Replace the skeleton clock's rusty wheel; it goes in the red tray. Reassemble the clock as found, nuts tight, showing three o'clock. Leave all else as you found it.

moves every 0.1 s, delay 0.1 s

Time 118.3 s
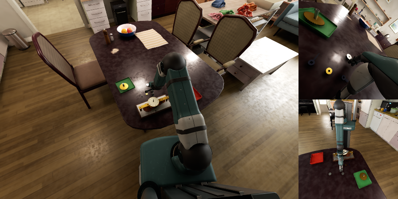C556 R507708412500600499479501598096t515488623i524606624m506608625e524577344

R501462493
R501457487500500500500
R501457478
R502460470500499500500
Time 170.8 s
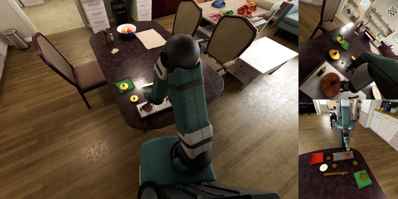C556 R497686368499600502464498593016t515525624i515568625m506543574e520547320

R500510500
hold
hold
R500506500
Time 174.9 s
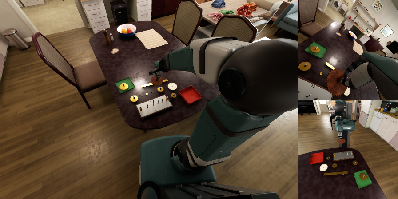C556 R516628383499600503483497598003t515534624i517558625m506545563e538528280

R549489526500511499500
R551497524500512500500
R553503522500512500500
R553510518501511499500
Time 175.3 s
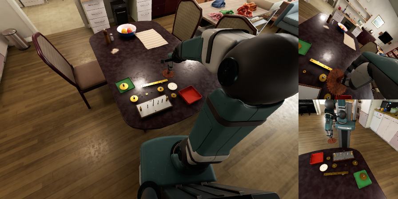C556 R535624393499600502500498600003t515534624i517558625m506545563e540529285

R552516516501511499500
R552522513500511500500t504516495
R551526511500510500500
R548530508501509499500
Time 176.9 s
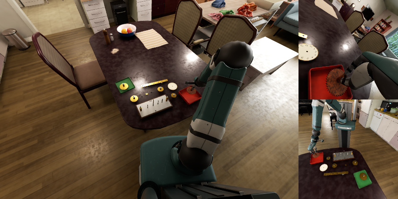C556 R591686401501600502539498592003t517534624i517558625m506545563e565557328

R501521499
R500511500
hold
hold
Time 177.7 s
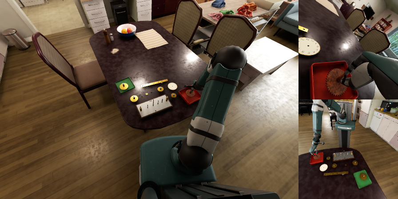C556 R592693401501600502539498592003t517534624i517558625m506545563e567564333

R501510500
R501510499
R500509499501500500500
R500509499
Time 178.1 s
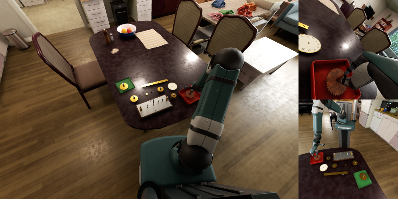C556 R592698401501600502539498592003t517534624i517558625m506545563e568567335

R500507500
R501504500500500500500
hold
R500500500
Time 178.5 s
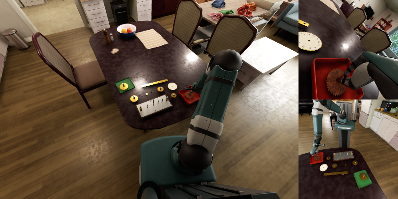C556 R593701401501600503539497592003t517534624i517558625m506545563e569570336

hold
hold
hold
hold
R500500499
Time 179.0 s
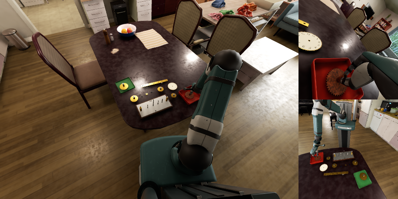C556 R593701401501600503539497592003t517534624i517558625m506545563e569570336

R500501499
hold
hold
R500501500t502512496i501489496
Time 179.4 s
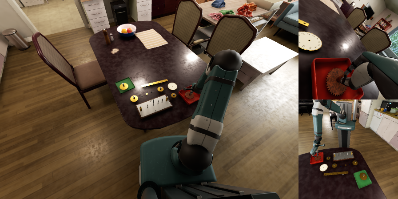C556 R593701401501600503539497592003t517534624i517558625m506545563e569570336

Rt501504499i500496499
Rt500499500i500501500
Rt500497500i500503500
Rt500495500i500504500
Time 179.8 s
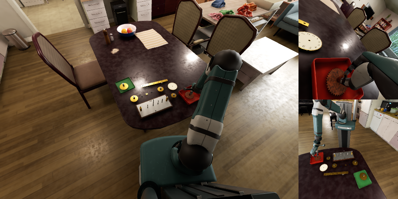C556 R593701401501600503539497592005t517533624i516560626m506545563e569570336

Rt499491500i499509500m500498503
Rt499494500m500497505
Ri499504500m500499507
Rm500500506
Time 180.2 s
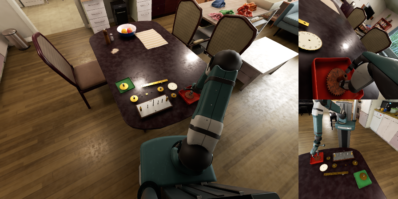C556 R593701401501600503539497592015t516525624i516568626m506542567e569570336

Rm500500503
R500499500m500500502
R500492500m500500502
R499485501
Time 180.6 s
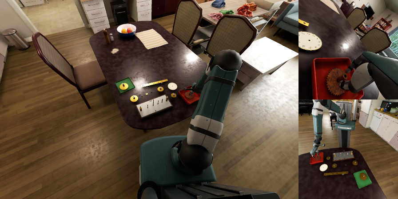C556 R593701401501600503539497592016t516525624i515569626m506542571e569570336

R493482505500498500500m500501502
R486483511500497500500
R476487518500494500500
R467491524500492500500
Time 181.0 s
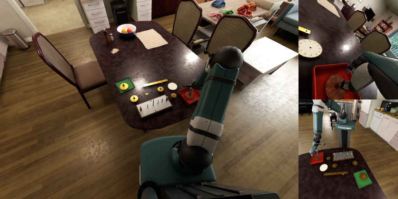C556 R589693404501600503536497593016t516525624i515568626m506543573e566565334

R461494527500491500500
R457496528500491500500m500500501
R454497527500491500500
R453497525500491500500
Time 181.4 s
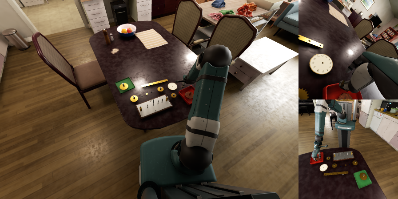C556 R572691416501600503523497597016t516525624i515568626m506543574e558566337

R452498523500491500500
R451498521500491500500
R449499520500491500500
R449499518501491500500
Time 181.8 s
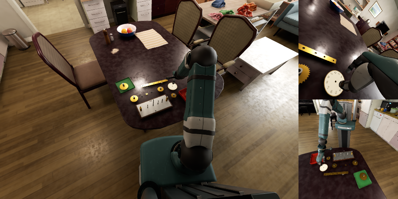C556 R552690426501600502510498600016t516525624i515568626m506543574e549568341

R449500515501491500500
R449500513500491500500
R448500512500492501500
R447501511500492501500
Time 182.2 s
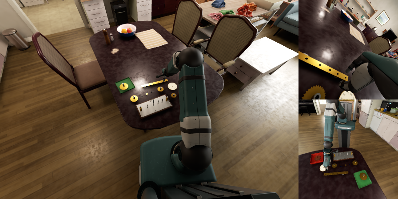C556 R531690432500600503496497600016t516525624i515568626m506543574e539572344

R447501509500491500500
R447501506500491500500
R447501504501492500500
R447501503501492501500
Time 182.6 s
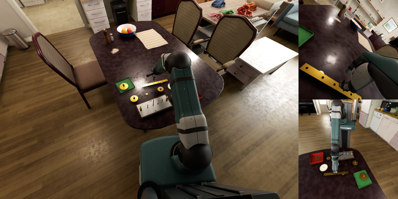C556 R509690436500600502483498599016t516525624i515568626m506543574e529576345

R447501501500492500500
R447502500500492500500
R447502498500492500500
R447502496500492500500
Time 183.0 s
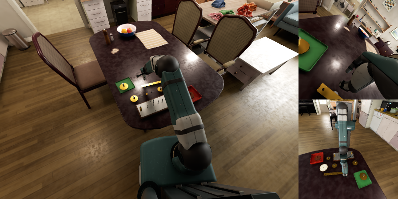C556 R486691437500600502471498596016t516525624i515568626m506543574e519581345

R448503494501492500500
R449504493501492501500
R450503492500493501500
R454504491500493500500
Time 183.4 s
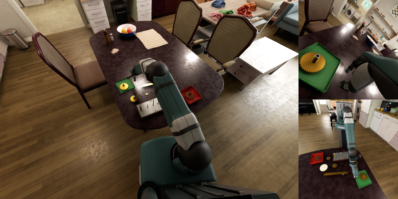C556 R464693435499600503460497592016t516525624i515568626m506543574e509587344

R460504490500494500500
R466504491500495501500
R474506493500496501500
R481506495500497500500
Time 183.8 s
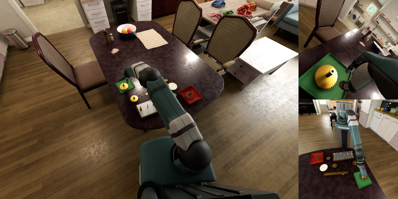C556 R448694432499600502453497588016t516525624i515568626m506543574e501593342

R489504496
hold
hold
hold
R496506496501499500500
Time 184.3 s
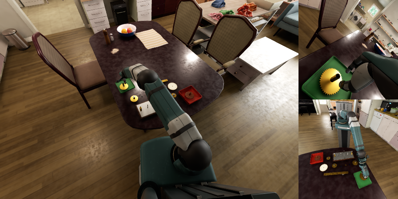C556 R444696431499600502451498587016t516525624i515568626m506543574e499596342

R492511493
R493512493500499500500
R496510496
R498505498
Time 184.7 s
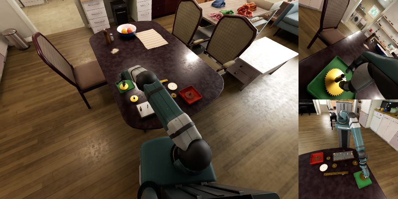C556 R442700429499600502450497586016t516525624i515568626m506543574e498598341

hold
hold
hold
Rt500505500i500494500
hold
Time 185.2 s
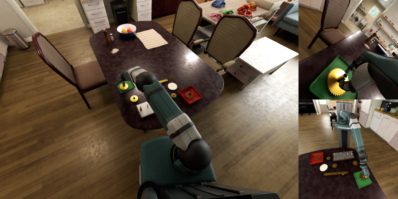C556 R441701428498600502449497586016t516525624i515568626m506543574e497599341

Rt499505500i500494500
Rt499504500i500494500
Rt500504500i501494500
Rt500504500i501493500
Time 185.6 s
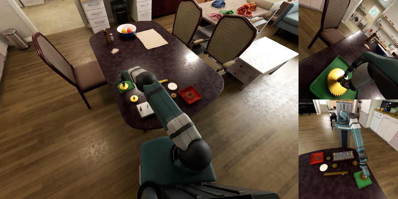C556 R442701428498600502449497586006t515531624i515561626m506543574e497599341

Rt500502500i500499499
Rt501505498i501492497m500500499
Rt501511496i502487495m500500497
Rt502516495i503483494
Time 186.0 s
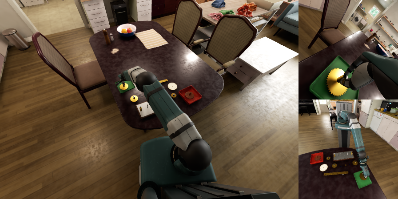C556 R442701428498600502449497586004t515532624i516558626m506543574e497599341

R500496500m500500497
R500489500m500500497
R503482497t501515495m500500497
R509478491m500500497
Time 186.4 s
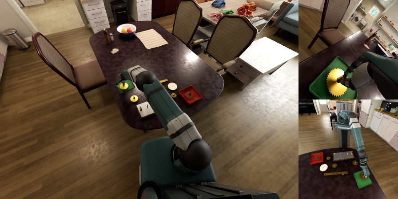C556 R442698428498600502449497586003t515533624i516557626m507543570e497598341

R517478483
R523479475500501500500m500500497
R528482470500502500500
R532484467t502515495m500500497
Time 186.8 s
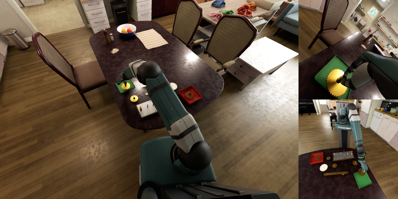C556 R449690419498600503450496587003t514533624i517557626m507544567e500582338

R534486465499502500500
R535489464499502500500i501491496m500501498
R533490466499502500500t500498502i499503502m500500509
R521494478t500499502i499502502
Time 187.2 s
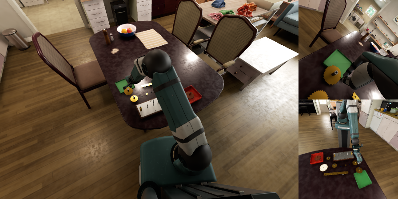C556 R463684404498600504453496588000t515539622i517550623m507544564e506565331

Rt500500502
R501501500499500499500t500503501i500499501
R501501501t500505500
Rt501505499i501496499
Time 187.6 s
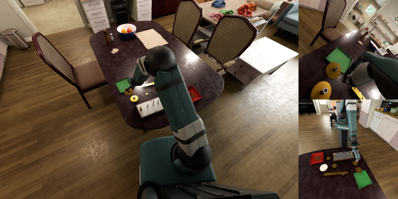C556 R467683400499600503454497589000t515539625i516552626m507544574e509561328

R499500501501500500500t501506498i501494498
R496500504502500501500t501499499i500501499
R494503507504500503500t501489500i499512500
R491510511506500504500t500484500i498517500
